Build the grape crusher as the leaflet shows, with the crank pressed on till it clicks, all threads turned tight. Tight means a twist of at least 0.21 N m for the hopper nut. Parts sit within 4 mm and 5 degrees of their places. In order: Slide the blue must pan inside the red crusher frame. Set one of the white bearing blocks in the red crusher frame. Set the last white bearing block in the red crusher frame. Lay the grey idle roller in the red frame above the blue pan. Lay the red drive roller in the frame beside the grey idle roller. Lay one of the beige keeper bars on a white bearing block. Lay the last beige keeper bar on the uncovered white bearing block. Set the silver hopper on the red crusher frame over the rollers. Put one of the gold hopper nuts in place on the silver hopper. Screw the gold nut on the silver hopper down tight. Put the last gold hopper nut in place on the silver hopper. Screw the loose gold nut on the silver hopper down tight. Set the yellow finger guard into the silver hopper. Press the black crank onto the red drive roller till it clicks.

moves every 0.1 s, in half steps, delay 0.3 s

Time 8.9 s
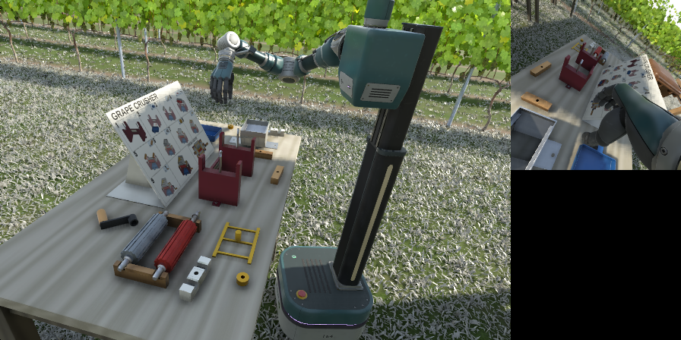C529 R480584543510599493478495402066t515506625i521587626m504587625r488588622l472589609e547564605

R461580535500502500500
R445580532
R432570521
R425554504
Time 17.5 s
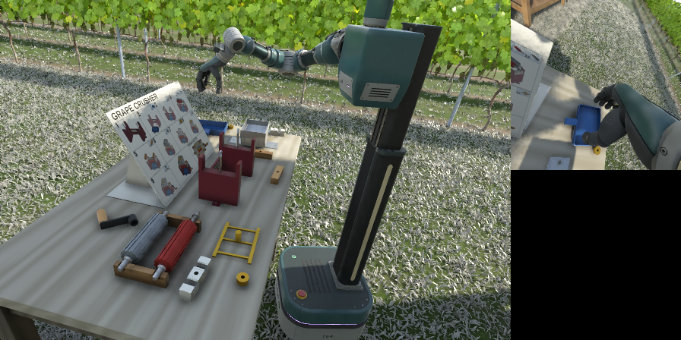C529 R460583565503600491411507545066t515507624i521587626m504587625r488587622l473589609e543559606

R501500496501538498500
R499500497501538498500
R499502497501538496500
R501508498501538496500e475504475
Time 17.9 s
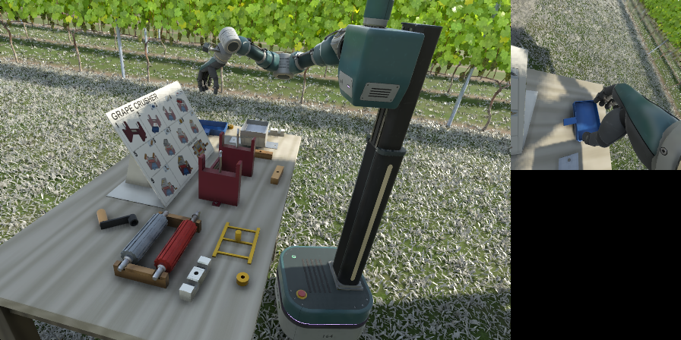C529 R459583565502600491428508569066t515507624i521587626m504587625r488587622l473589609e538561600

R501514498501538498500e477498480
R501524498501540498500e480484491
R501534498501540498500e480474495
R500550500501538498500e485486493
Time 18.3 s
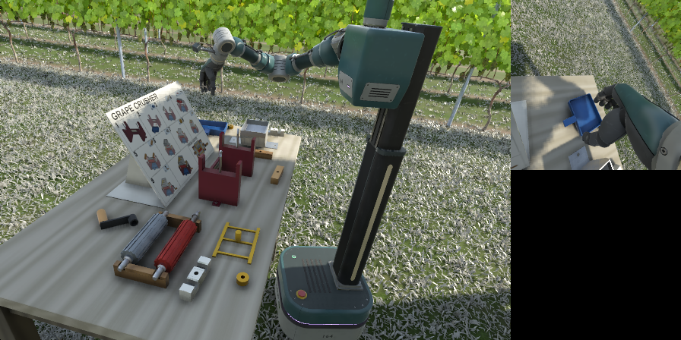C529 R458585564502600491450509586066t515507624i521587626m504587625r488587622l473589609e532562595

R500564500501538498500e489506483
R501576498501536498500e491524476
R501580496499532497500
R501572498498526499500
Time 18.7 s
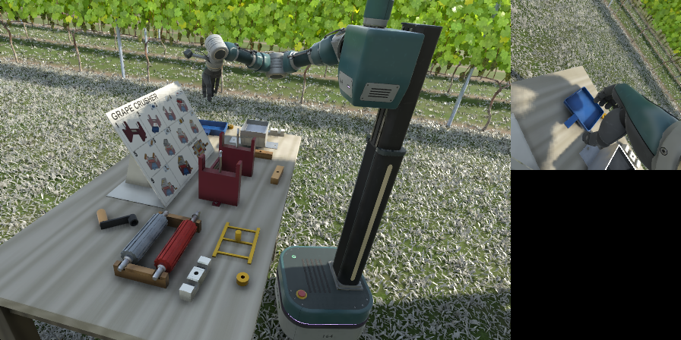C529 R458594565501600491477509597066t515507624i521587626m504587625r488587622l473589609e529559593

R503558499500522500500
R503544499500516500500
R503530499500510500500
R503516499500506500500
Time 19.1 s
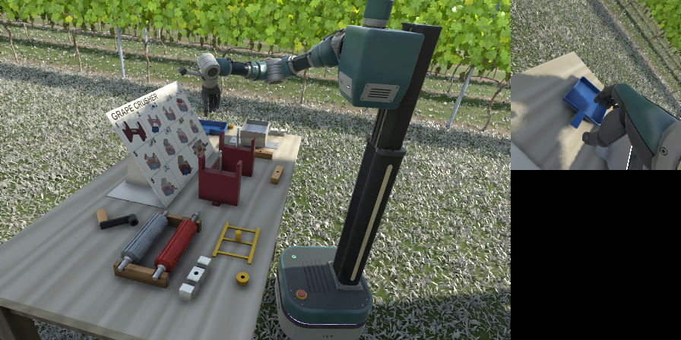C529 R457609565500599489499511599066t515507624i521587626m504587625r488587622l473589609e529566588

hold
R501498498
hold
hold
